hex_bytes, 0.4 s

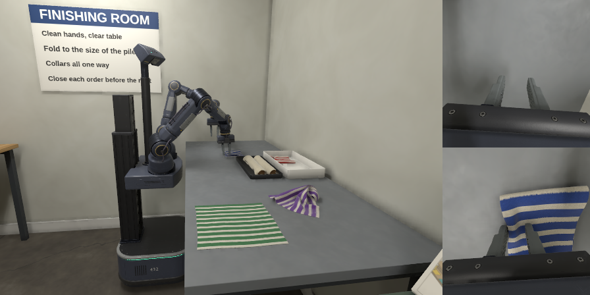R 42 387 1530, 8 100 1, 98 -8 19, 29. L -45 300 1734, 0 100 -1, -99 0 -15, 36. Base. Camera 401, 0 22 97, 100 -1 0

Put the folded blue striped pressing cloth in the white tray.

7FC8328077A47F77FACFD800800800800800800ABA800800800
